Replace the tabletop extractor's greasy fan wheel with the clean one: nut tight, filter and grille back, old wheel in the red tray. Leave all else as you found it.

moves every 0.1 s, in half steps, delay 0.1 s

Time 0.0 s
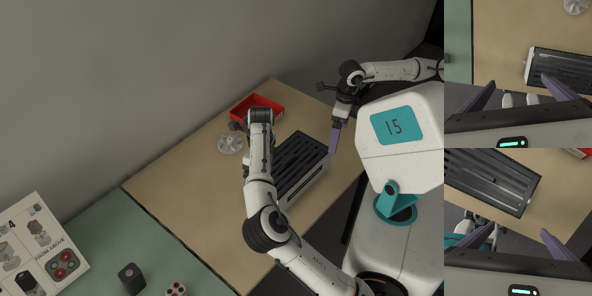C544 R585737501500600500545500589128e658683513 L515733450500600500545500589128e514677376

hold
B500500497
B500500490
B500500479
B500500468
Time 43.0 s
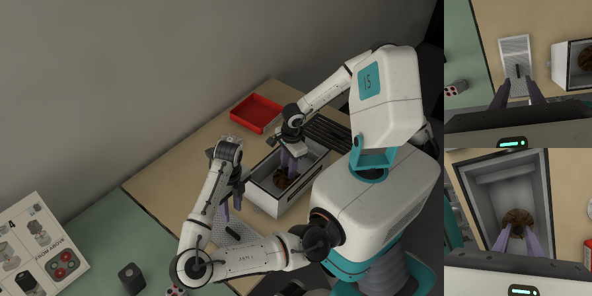C544 R543766490500600501470499595037e605655497 L494748435500600500570500572042e471701366

hold
hold
R500502500500498500463
hold
hold
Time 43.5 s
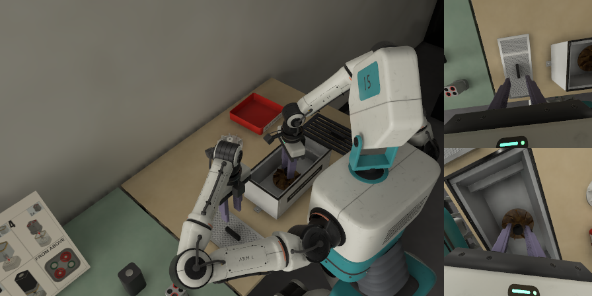C544 R543766490500600501473499596037e605655496 L494748435500600500570500572042e471701366

hold
hold
hold
R500500500500476500500
R502500499500434500500
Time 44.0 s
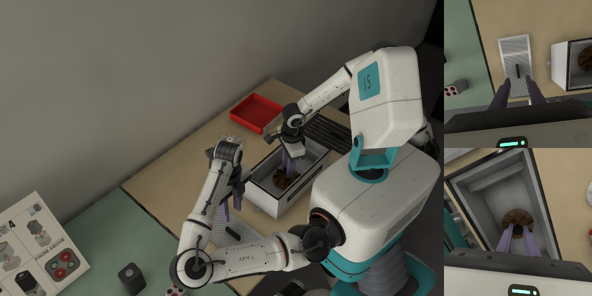C544 R543766490500600501471499596026e605655497 L494748435500600500570500572042e471701366

R502500499500404500500
R500500500500396500500
R500500500500396500500
R500500500500396500500
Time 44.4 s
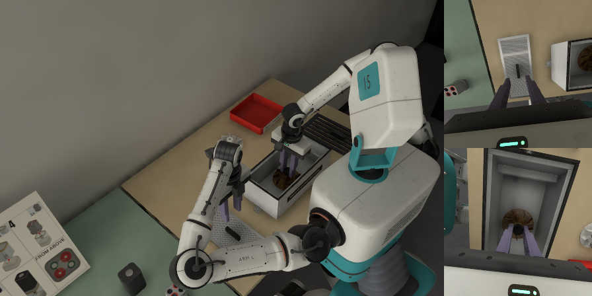C544 R543766489499600500416499554026e606661508 L494748435500600500570500572042e471701366

R500500500500396500500
R500500500500396500500
R500500500500394500500
R500500500500394500500
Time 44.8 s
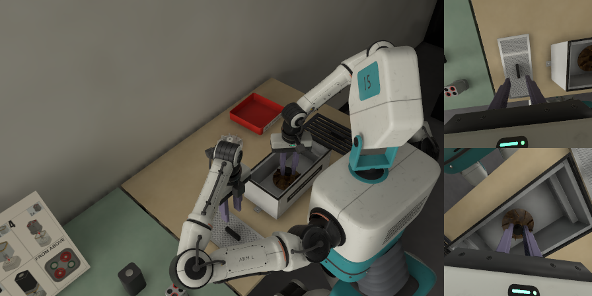C544 R544766489499600500403499477026e607668517 L494748435500600500570500572042e471701366

R500500500500396500500
R500500500500396500500e498528525
R500500500500396500500
R500500500500396500500
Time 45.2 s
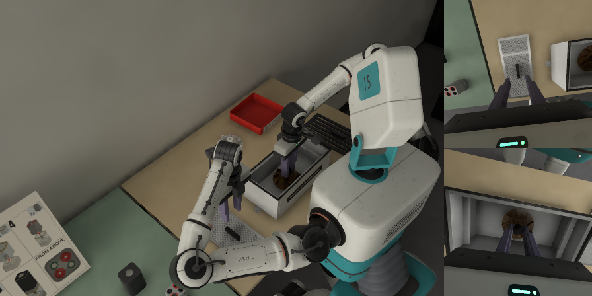C544 R544766489500600500449499414026e607675524 L494748435500600500570500572042e471701366

R500500500500394500500
R500500500500394500500
R500500500500396500500e495526514
R500500500500396500500
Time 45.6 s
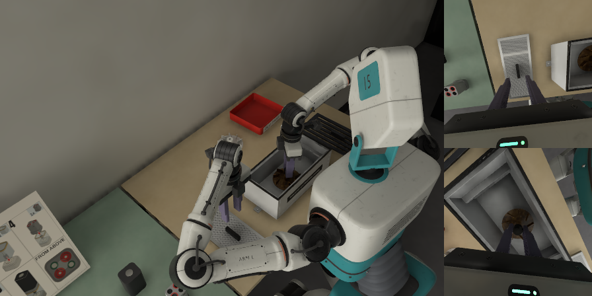C544 R544766490500600499527499404026e606683528 L494748435500600500570500572042e471701366

R500500500500394500500
R500500500500394500500
R500500500500396500500e496522509
R500500500500396500500
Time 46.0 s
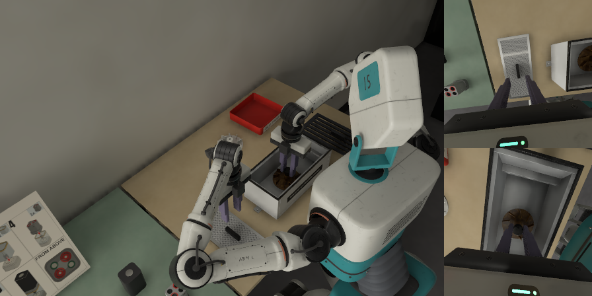C544 R544766490501600500588499452026e605689531 L494748435500600500570500572042e471701366

R500500500500394500500
R500500500500394500500
R500500500500396500500e498518507
R500500500500396500500
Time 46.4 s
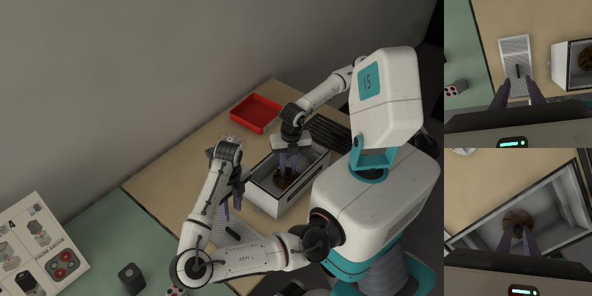C544 R544765490501600500595499530026e604694533 L494748435500600500570500572042e471701366

R500500500500394500500
R500500500500394500500
R500500500500396500500e500518506
R500500500500396500500
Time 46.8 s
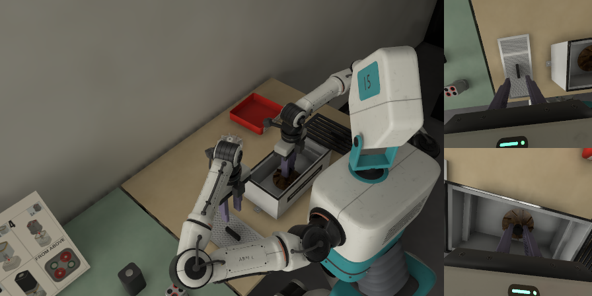C544 R543765490500600500545499589026e604699534 L494748435500600500570500572042e471701366

R500500500500394500500
R500500500500394500500
R500500500500420500500e501506502
R501500502500462500500
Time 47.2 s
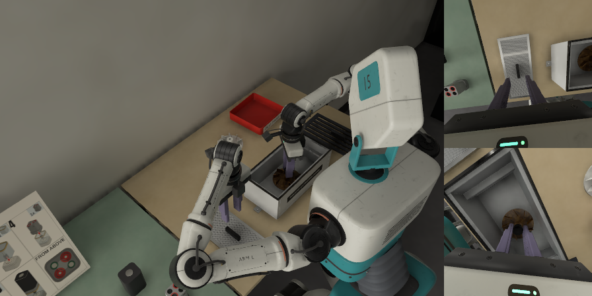C544 R543765489500600500469499595026e603702535 L494748435500600500570500572042e471701366

R501500502500490500500
hold
hold
R501500502500500500511
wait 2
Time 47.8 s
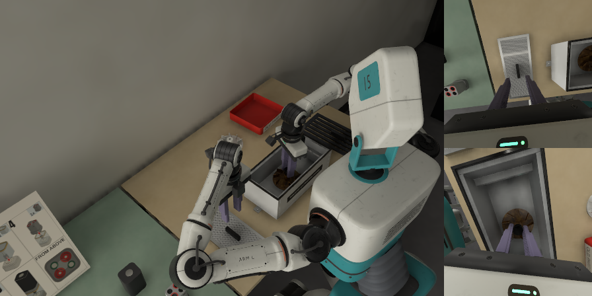C544 R543765489500600500460500592026e603702535 L494748435500600500570500572042e471701366

hold
hold
hold
R499500498500526500500
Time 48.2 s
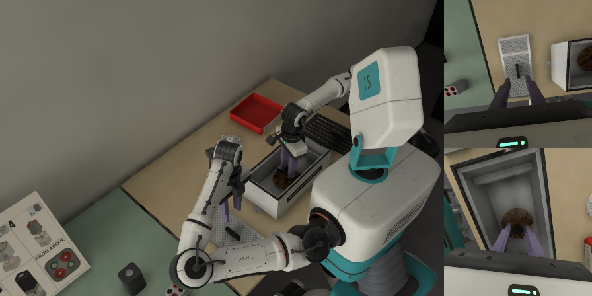C544 R544765490500600500460499592037e603702535 L494748435500600500570500572042e471701367

R499500498500568500500
R500500500500596500500
R500500500500604500500
R500500500500604500500
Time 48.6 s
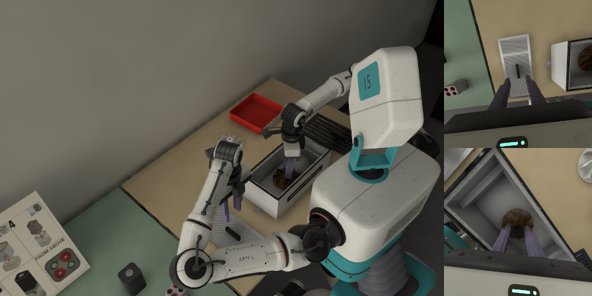C544 R544765490500600501523499597037e603699534 L494748435500600500570500572042e471701366

R500498500498604501500e505476495
R502500499498606501500
R500500500500606500500
R500500500500604500500
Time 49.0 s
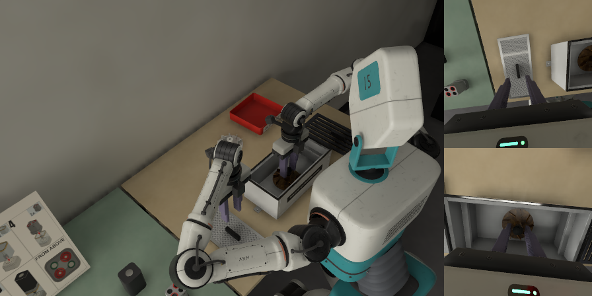C544 R544765490501600500586499551037e604695533 L494748435500600500570500572042e471701366

R499498498500604500500e504474491
R502500499500604500500
R500500500500606500500
R500500500500606500500
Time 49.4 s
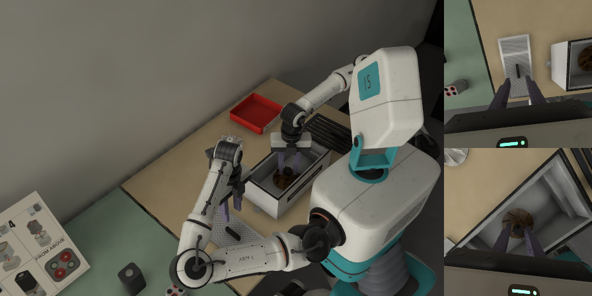C544 R544765490501600500597499474037e605690532 L494748435500600500570500572042e471701366

R500500500500604500500e505472488
R498500501501604502500
R500500500501606502500
R502500499500606500500
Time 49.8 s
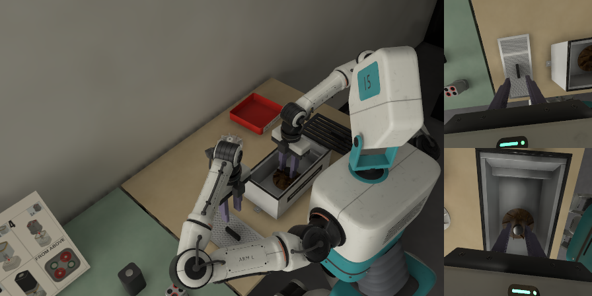C544 R544765490500600500548500413037e606684529 L494748435500600500570500572042e471701366

R500500500500604500500e504468482
R498500501500604500500
R500498500500604500500
R500498500500604500500
